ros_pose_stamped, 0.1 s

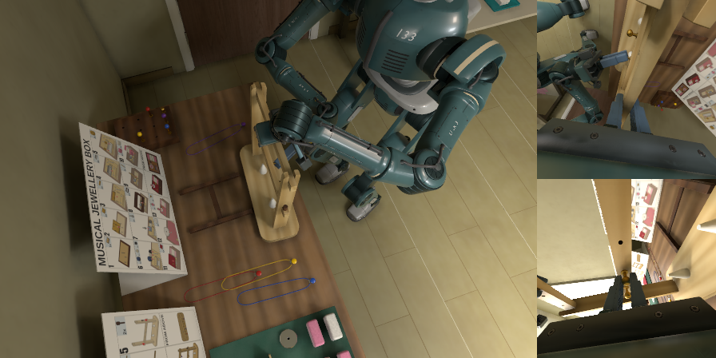R 489 49 169, 98 18 -7, -4 -14 -99, 13. L 508 52 328, -10 -42 -90, 95 -31 4, 14. Base. Camera 796 449 1097, -24 -36 -90, -81 58 -2
right_pose: {position: {x: 0.4888, y: 0.0493, z: 0.1685}, orientation: {x: -0.591, y: 0.429, z: -0.469, w: 0.496}}
right_gripper: {position: 0.0128}
left_pose: {position: {x: 0.5081, y: 0.0524, z: 0.3275}, orientation: {x: 0.790, y: 0.570, z: -0.170, w: 0.146}}
left_gripper: {position: 0.0136}
base: {forward: 0.0000, left: 0.0000, turn_left: 0.000}

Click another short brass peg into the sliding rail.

right_pose: {position: {x: 0.4997, y: 0.0435, z: 0.1689}, orientation: {x: -0.585, y: 0.434, z: -0.478, w: 0.490}}
right_gripper: {position: 0.0000}
left_pose: {position: {x: 0.5064, y: 0.0541, z: 0.3116}, orientation: {x: 0.786, y: 0.579, z: -0.175, w: 0.127}}
left_gripper: {position: 0.0005}
base: {forward: -0.0001, left: 0.0001, turn_left: 0.000}
